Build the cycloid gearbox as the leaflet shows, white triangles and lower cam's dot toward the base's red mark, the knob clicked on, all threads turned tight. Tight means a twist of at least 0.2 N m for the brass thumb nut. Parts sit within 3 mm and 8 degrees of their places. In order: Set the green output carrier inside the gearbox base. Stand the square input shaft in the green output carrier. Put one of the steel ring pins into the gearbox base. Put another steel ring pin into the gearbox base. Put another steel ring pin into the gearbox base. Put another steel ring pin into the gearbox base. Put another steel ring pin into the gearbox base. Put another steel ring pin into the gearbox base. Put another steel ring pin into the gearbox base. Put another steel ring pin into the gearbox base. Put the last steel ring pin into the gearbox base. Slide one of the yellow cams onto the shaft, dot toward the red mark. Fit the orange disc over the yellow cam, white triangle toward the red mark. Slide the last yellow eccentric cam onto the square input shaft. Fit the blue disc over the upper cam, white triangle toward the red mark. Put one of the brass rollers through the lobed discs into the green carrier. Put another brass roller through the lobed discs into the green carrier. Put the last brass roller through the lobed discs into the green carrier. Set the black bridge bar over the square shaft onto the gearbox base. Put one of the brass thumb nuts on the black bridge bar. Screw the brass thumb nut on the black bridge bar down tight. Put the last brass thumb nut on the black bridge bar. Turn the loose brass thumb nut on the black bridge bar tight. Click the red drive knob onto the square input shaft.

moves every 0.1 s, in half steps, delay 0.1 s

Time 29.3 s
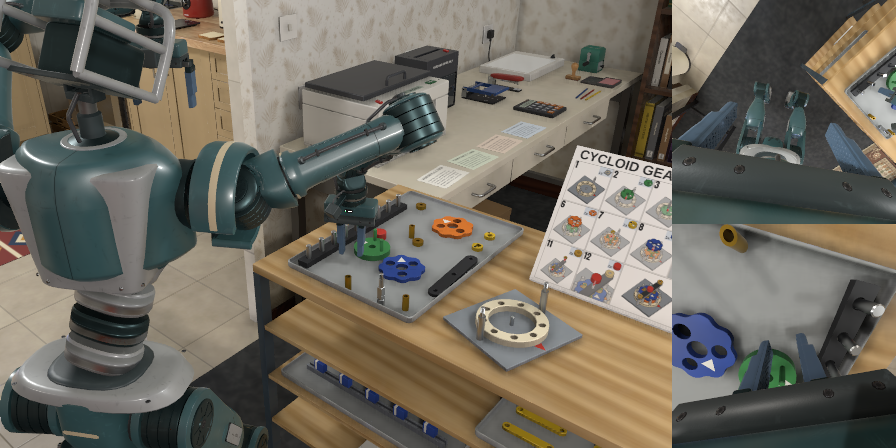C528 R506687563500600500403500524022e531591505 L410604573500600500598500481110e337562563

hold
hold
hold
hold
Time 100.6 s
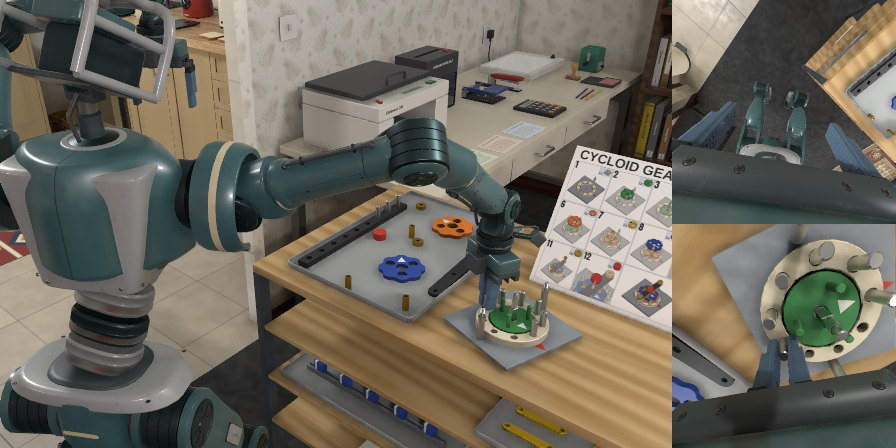C528 R571686510500600500537500407011e529588466 L410604573500600500598500481110e337562563

hold
hold
R500504500500500500510
hold
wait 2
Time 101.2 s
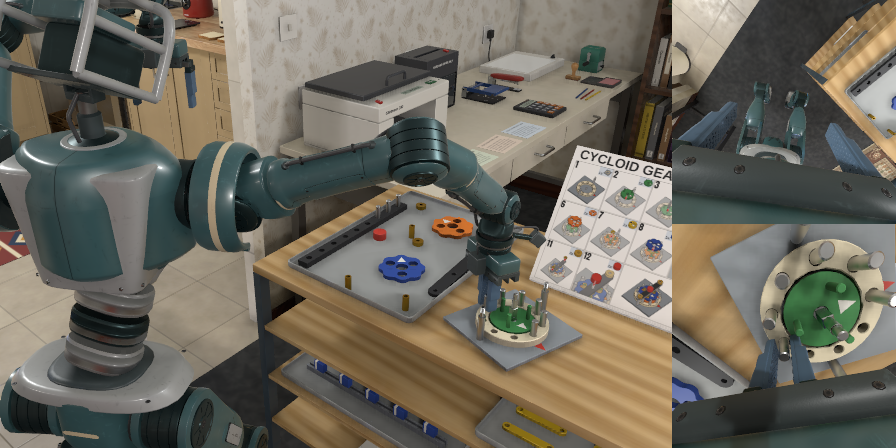C528 R571686510500600500537500407021e529588466 L410604573500600500598500481110e337562563

R500488500
R500468500
R498454504500498500500
R492450510500494502500
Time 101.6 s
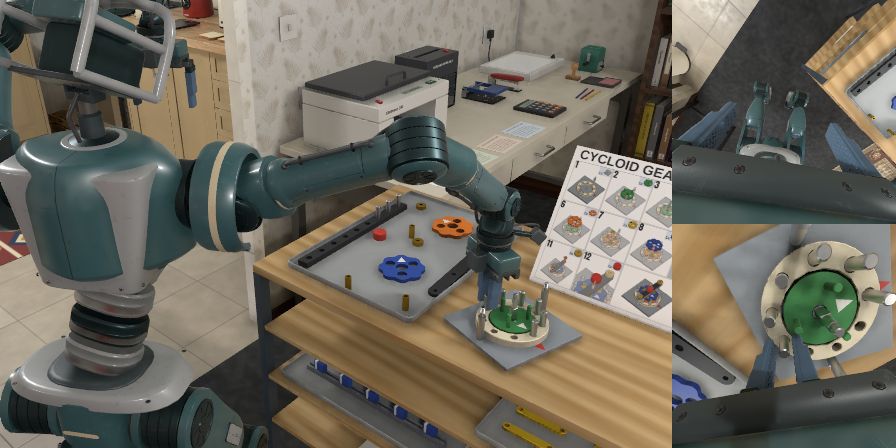C528 R571682510501600500537500407021e527585465 L410604573500600500598500481110e337562563

R477458530500482502505
R455470559500464500500
R437484581500450500500
R426494593500442500500e518524518
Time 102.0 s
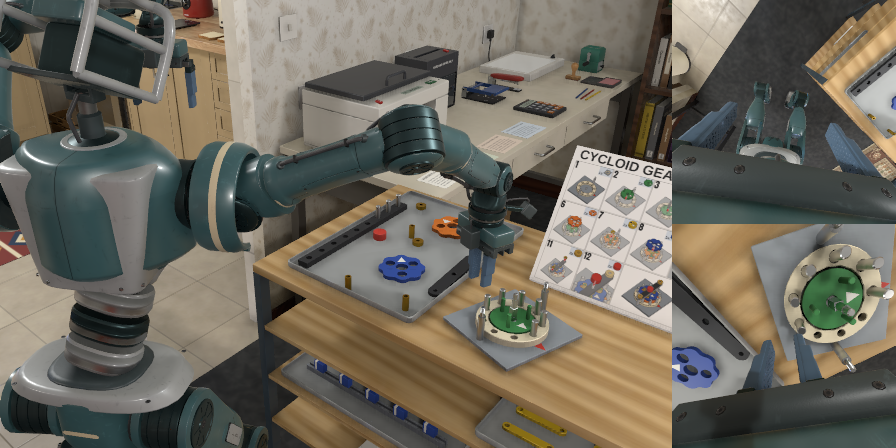C528 R564673519500600500555500417026e526583466 L410604573500600500598501481110e337562563

R422498597500440502500
R422498599500438502500
R432500589500446500500
R453500567502460500500
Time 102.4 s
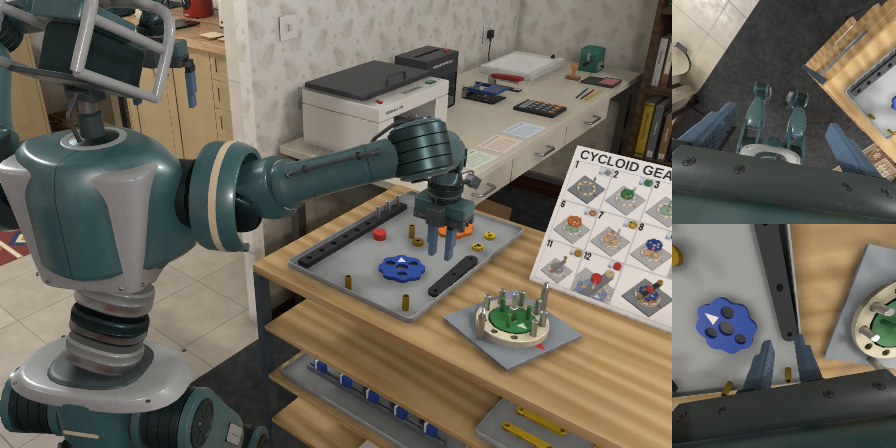C528 R549673538500600499584500446026e531591471 L410604573500600500598501481110e337562563

R467500553502470502500
R471500549500472502500e522618524
R471502549500474500500
R473502558502472500500
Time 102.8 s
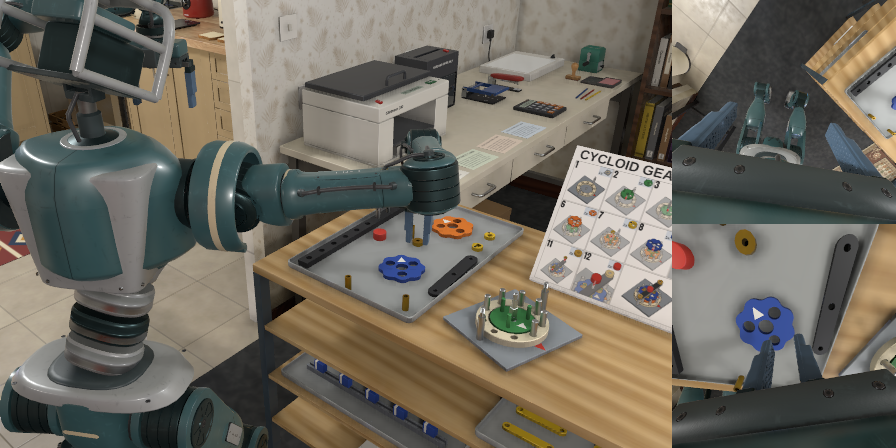C528 R540672553500600500596500473026e536620479 L410604573500600500598500481110e337561563

R473502564500466500500
R469498569500464500500
R469498583500458500500
R468500603500448500500e476524612
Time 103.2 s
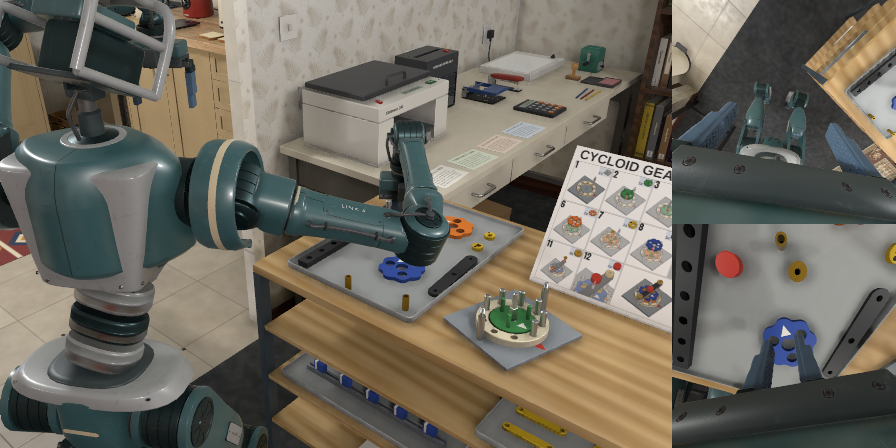C528 R534672565500600500600500494026e534638492 L410604573500600500598501481110e337561563

R466498619500440500500e476490616
R468496623502438498500e470472613
R472498618502442498500
R476504608502446500500
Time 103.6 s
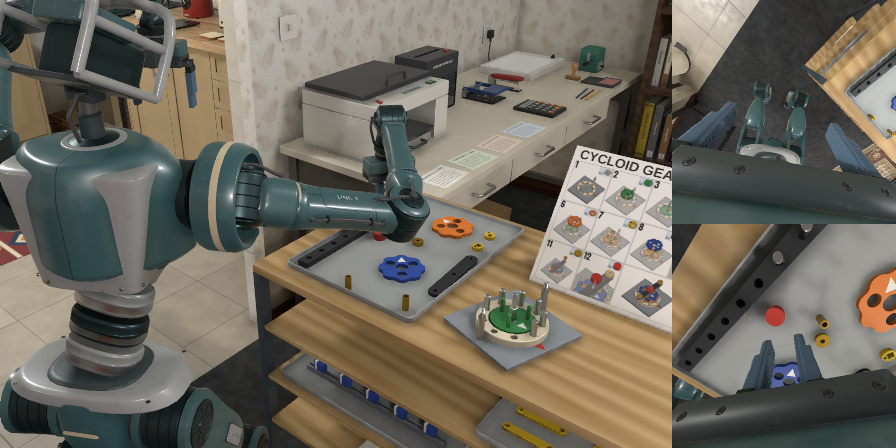C528 R526672593500600499591500542026e525637524 L410604573500600500598500481110e337562563

R480512586502456500500
R487522554502472500500
R496520528502486500500
R500512510
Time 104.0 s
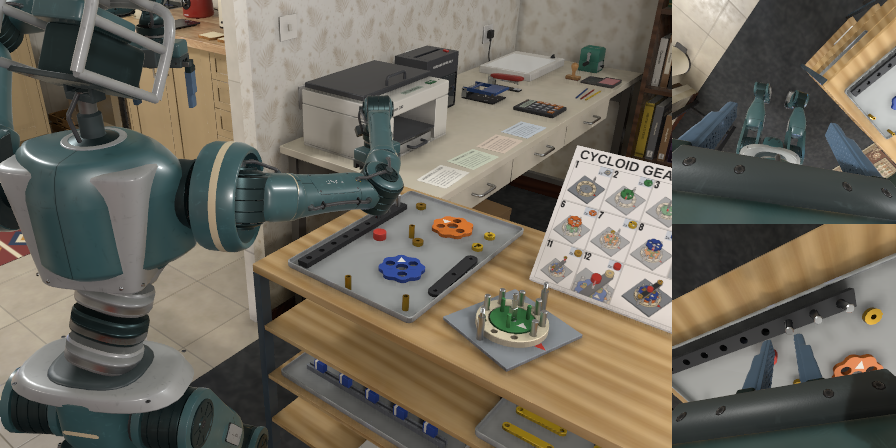C528 R523674608500600499576501565026e517635536 L410604573500600500598500481110e337562563

hold
hold
hold
hold
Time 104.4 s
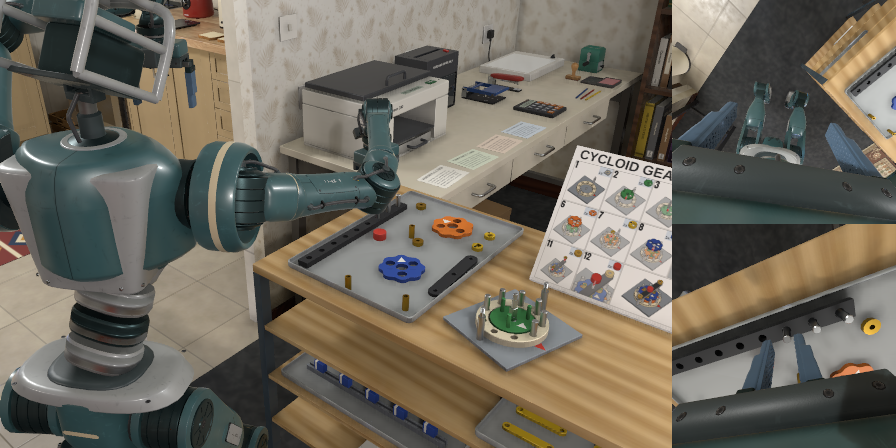C528 R523675610500600500574500567026e517635536 L410604573500600500598500481110e337562563

hold
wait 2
R504514498
R508528496
R508534498
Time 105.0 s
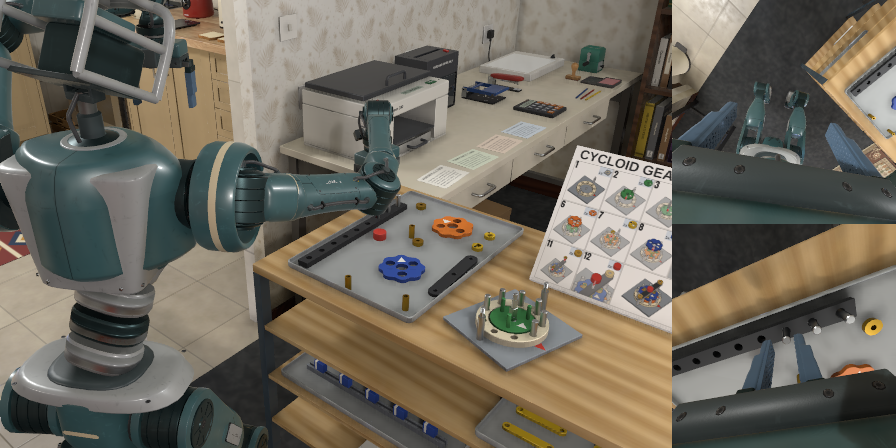C528 R523679609500600500574500567026e517636536 L410604573500600500598500481110e337562563

R504534500
R500532500
R500528500
R500522500
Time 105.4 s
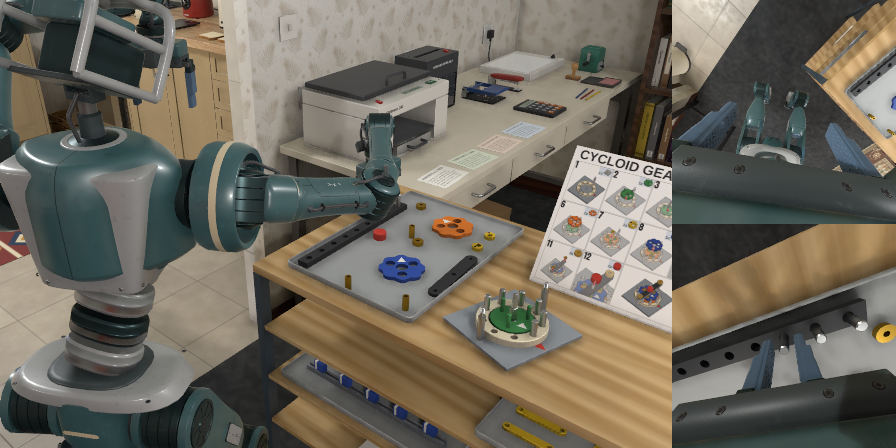C528 R524686609500600500574500567026e516639535 L410604573500600500598500481110e337562563

R500514500500500500474
hold
R500502500
hold
hold
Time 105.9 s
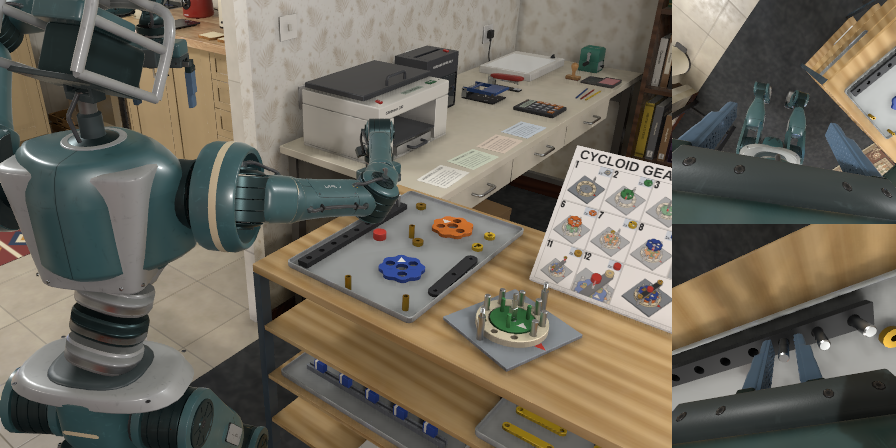C528 R524688609500600500574500567026e516639535 L410604573500600500598500481110e337562563

hold
hold
hold
hold
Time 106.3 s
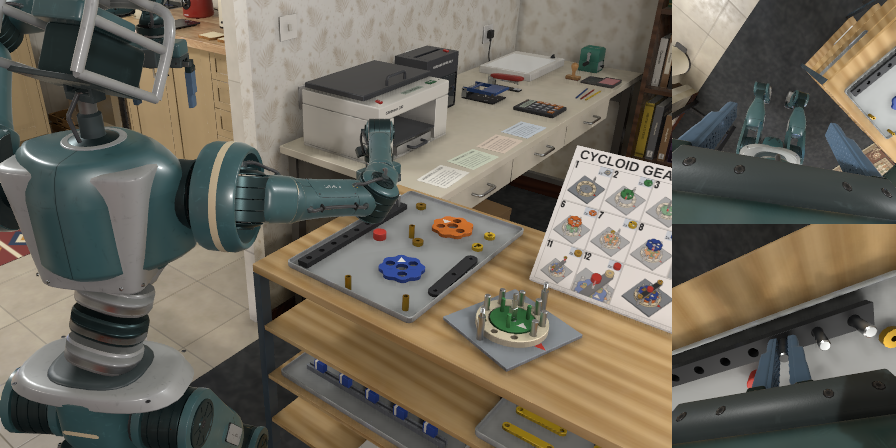C528 R524688609500600500574500567011e516639535 L410604573500600500598500481110e337562563

hold
R500496500
R500480500
R502462494
R510456474
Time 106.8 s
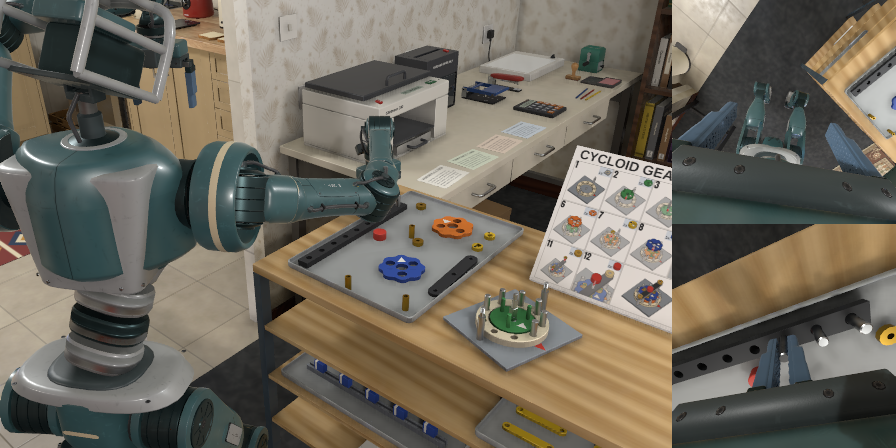C528 R524683609500600500574500567011e517638535 L410604573500600500598500481110e337562563

R523458448500502500500
R535470417500504502500
R544480393500506502500
R548486381
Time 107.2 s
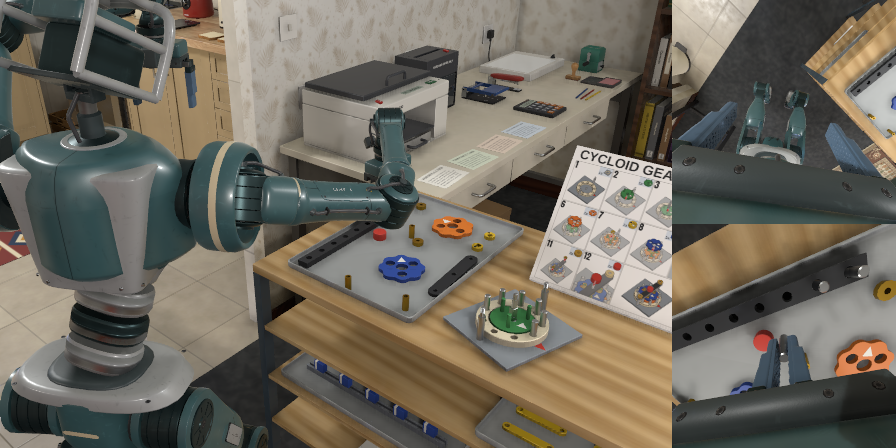C528 R530677595500600501576499565011e525637524 L410604573500600500598500481110e337562563

R550488379498504502500
R550490379498506502500
R550490379500506502500
R550488379500506502500
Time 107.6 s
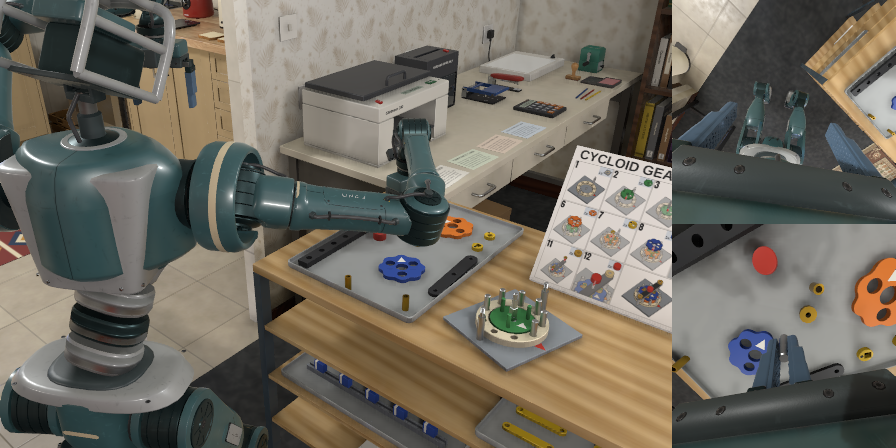C528 R542674565500600500578500562011e536627490 L410604573500600500598500481110e337562563

R552488377
R550488379498504500500
R550488381500506500500
R550488379500506500500
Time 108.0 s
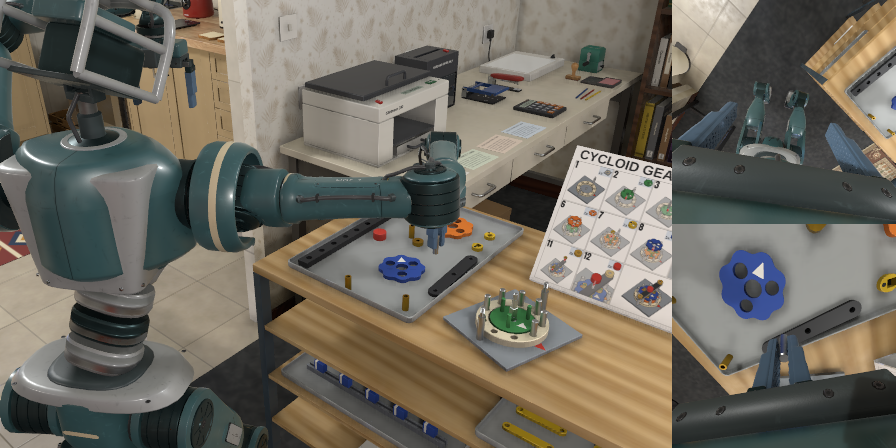C528 R553671538500600500580500559011e533603467 L410604573500600500598500481110e337562563

R550486379500506500500
R550488381500504500500e459450439
R548492387498504500500e463470445
R540498403498504500500
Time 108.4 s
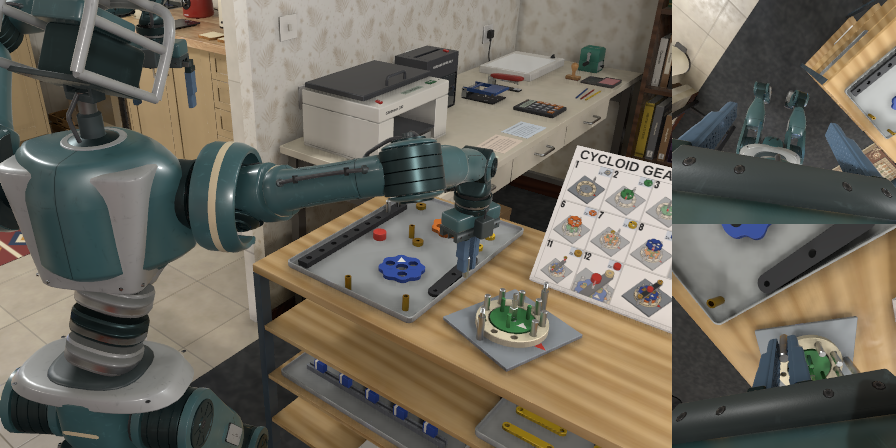C528 R563669515500600501582500557011e526591456 L410604573500600500598500481110e337562563

R531508427
R519522458500502500500
R506530484
R500530496
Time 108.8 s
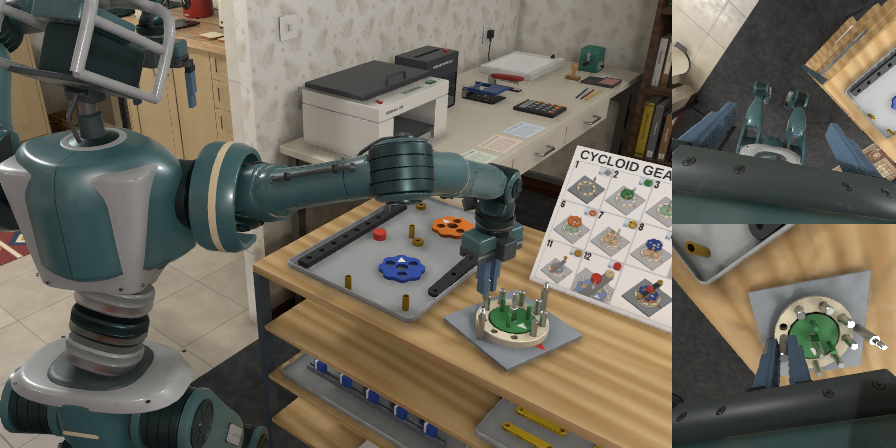C528 R568673501500600501584500555011e522589450 L410604573500600500598500481110e337562563

R500522498
R500510500
hold
hold
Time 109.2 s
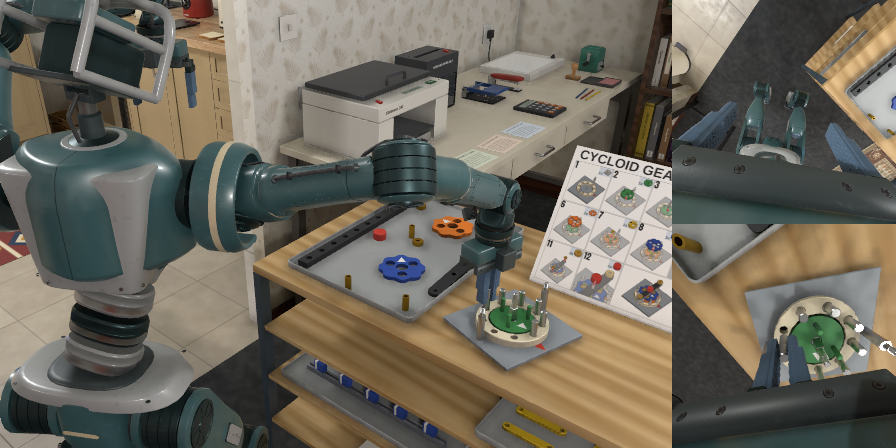C528 R568676501500600500584500555011e522590451 L410604573500600500598500481110e337562563

R500500500
hold
R500508500
R500524500
R498534500
R500532500
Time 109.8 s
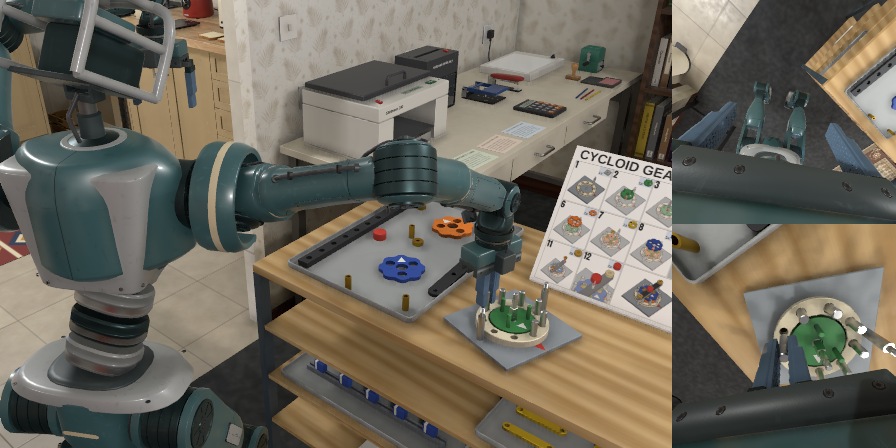C528 R568680501500600500584500555011e524591452 L410604573500600500598500481110e337562563

R500528498
R500524500
R500518500
hold
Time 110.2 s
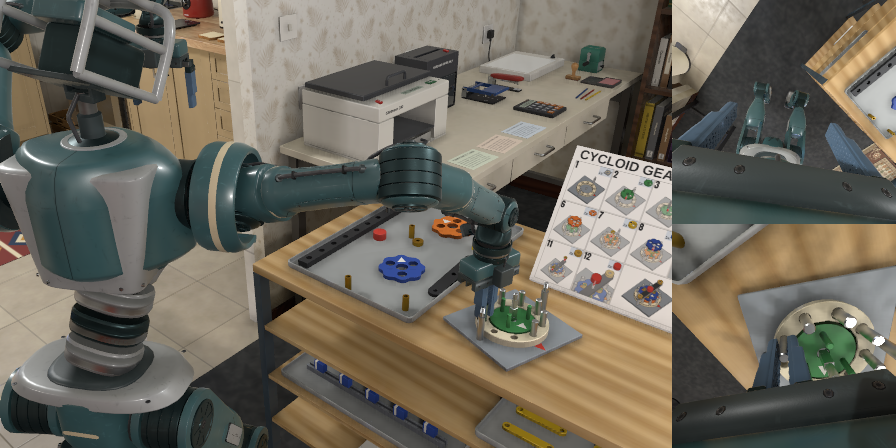C528 R568686501500600500584500555011e525593453 L410604573500600500598500481110e337562563

hold
R500502500498500500510
R500502500498500500509
R500500500500500500500
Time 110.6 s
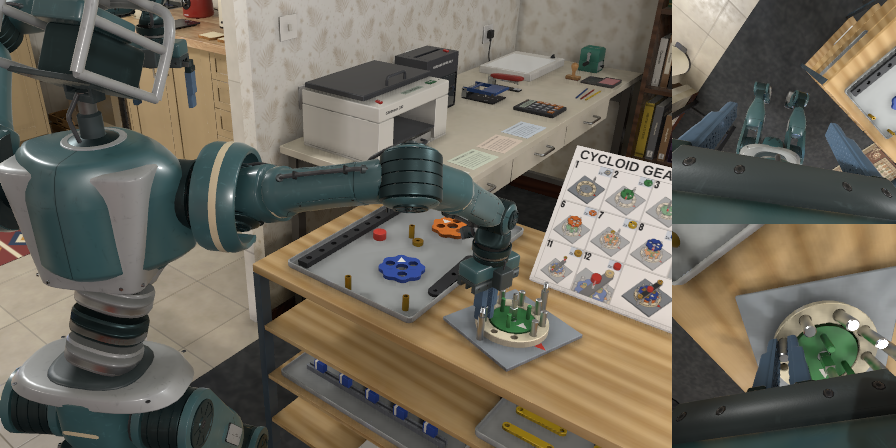C528 R568687501500600500584500555018e525593453 L410604573500600500598500481110e337562563

hold
R500496500
R500480500
R500462502
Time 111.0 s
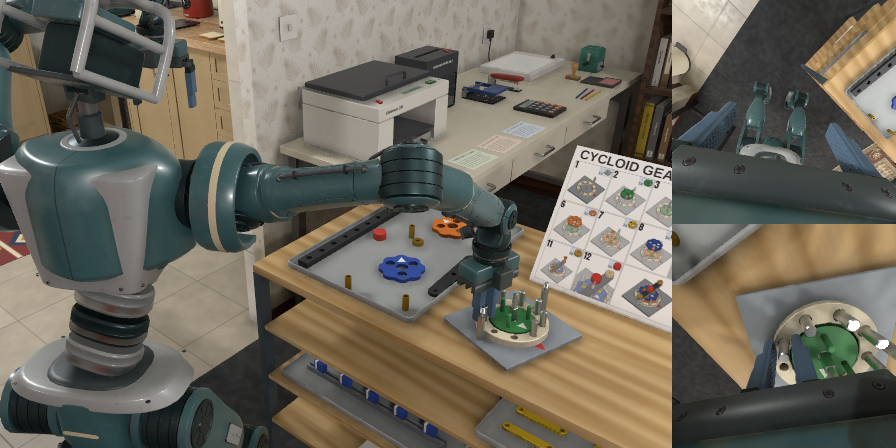C528 R568686501500600500584500555020e525592453 L410604573500600500598500481110e337562563

R498452506
R494452518500500500506
R485464546500498500500
R475478578500496500500
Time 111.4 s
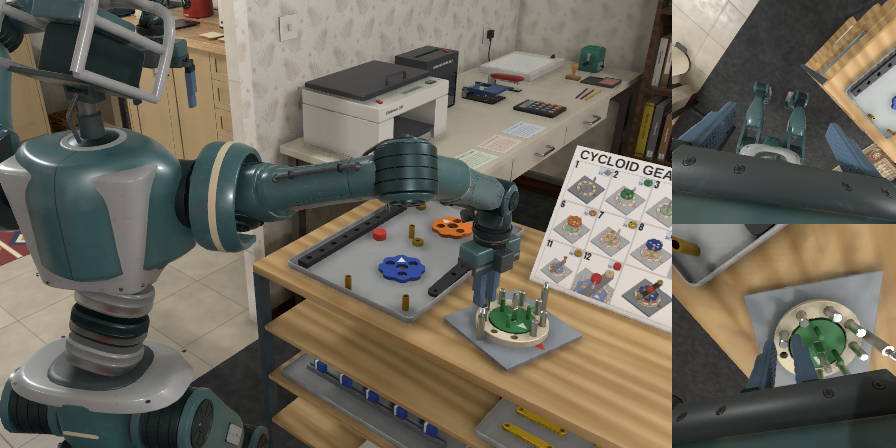C528 R567675504500600500584500555025e524590452 L410604573500600500598500481110e337562563

R468490599500496502500e531532539
R464496613500494502500e537546549
R462498617500494500500e539558559
R462500617500496500500
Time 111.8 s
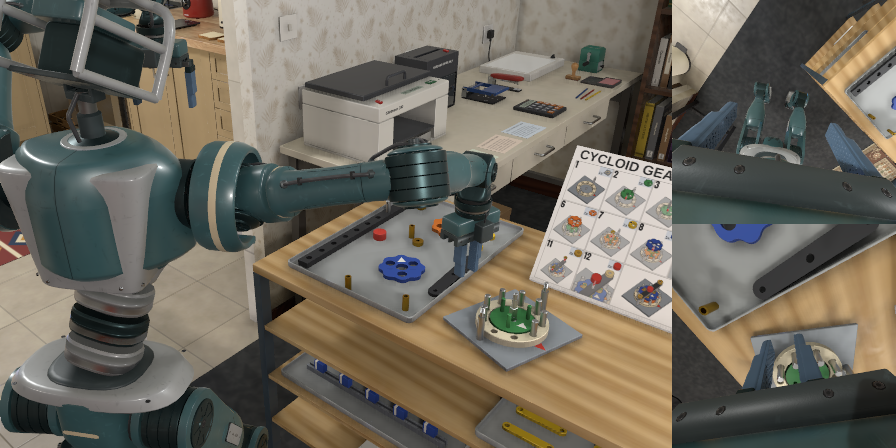C528 R561673524500600500581500558026e529596460 L410604573500600500598501481110e337562563

R462500617500496500500
R462500615500494500500
R462500617502494500500
R462500619502494498500
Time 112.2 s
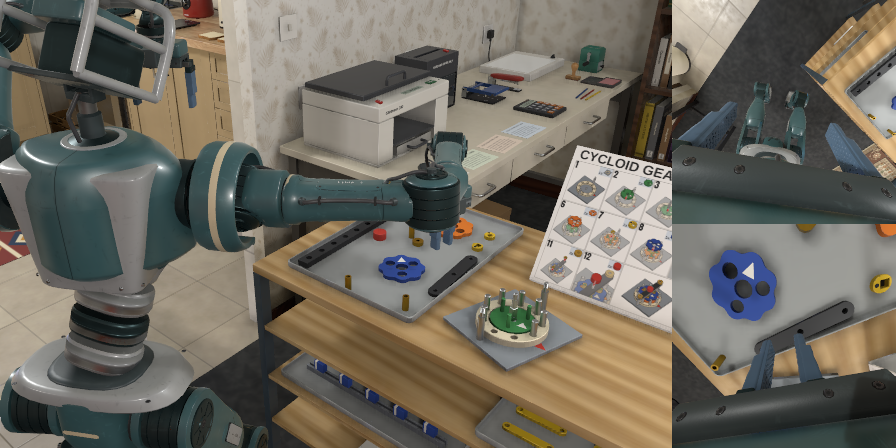C528 R552673553499600500579501561026e537621482 L410604573500600500598501481110e337562563

R462500619500494498500
R460498617
R460500617500494500500
R462500617502494498500
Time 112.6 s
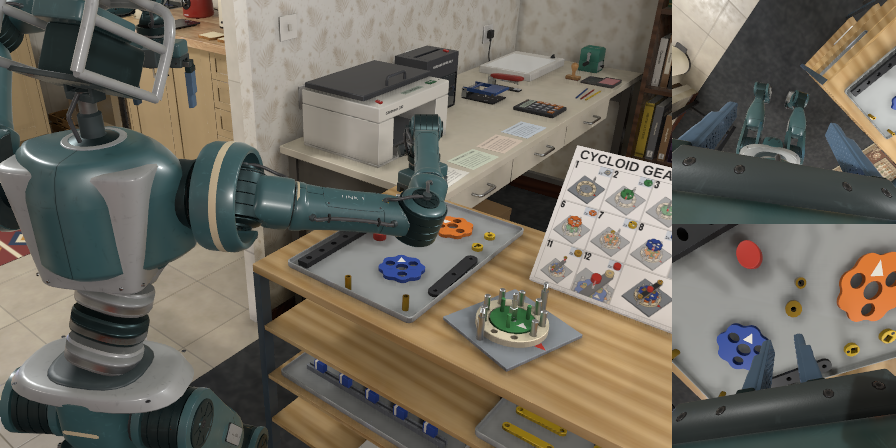C528 R543672579499600500577501564026e531635510 L410604573500600500598501481110e337562563

R462500619502494498500
R462500615500494498500
R466502605500494498500
R472508592502496498500
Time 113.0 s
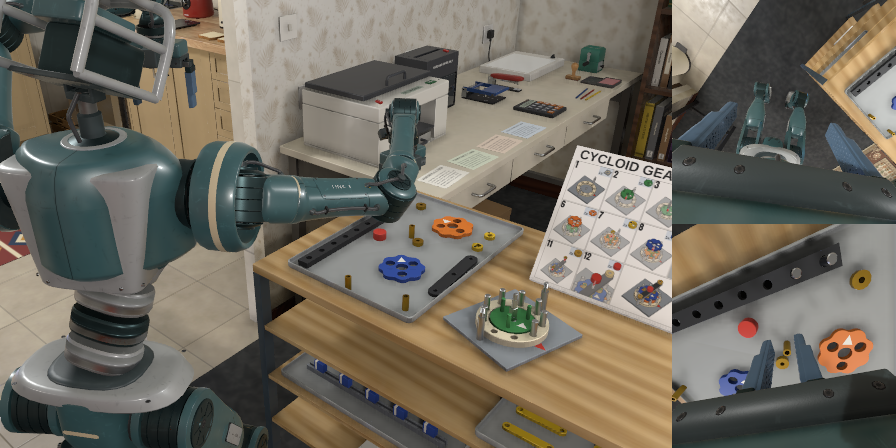C528 R535672604499600499574501567026e518633536 L410604573500600500598501481110e337562563

R481516566
R491520538502498498500
R500514516
R502506504
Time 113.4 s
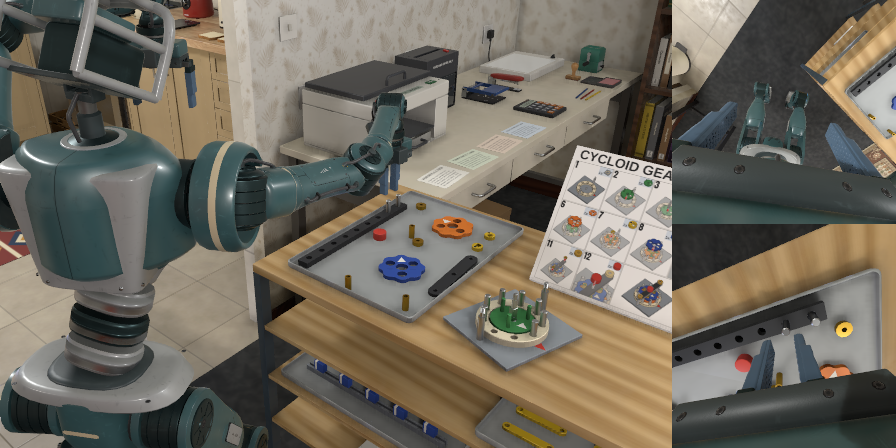C528 R531675616500600499573501568026e509629545 L410604573500600500598500481110e337562563

hold
hold
R500514502
R500528502
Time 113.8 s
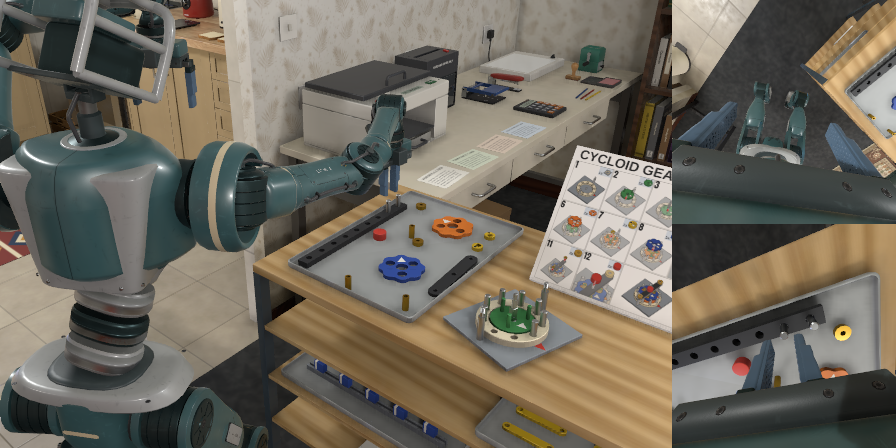C528 R531676617500600500573500568026e509629546 L410604573500600500598500481110e337562563

R500536502
R500538500
R500532500
R500526500
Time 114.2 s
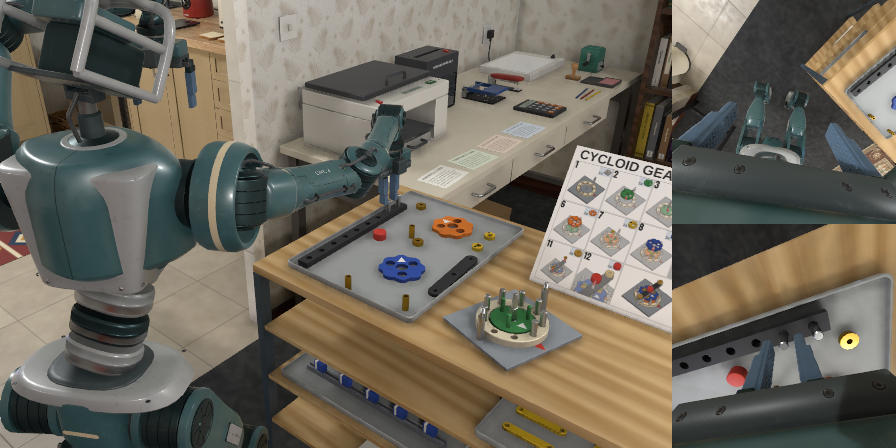C528 R531683617500600500573500568026e508632546 L410604573500600500598500481110e337562563

R500520500
R500514500500500500474
hold
hold
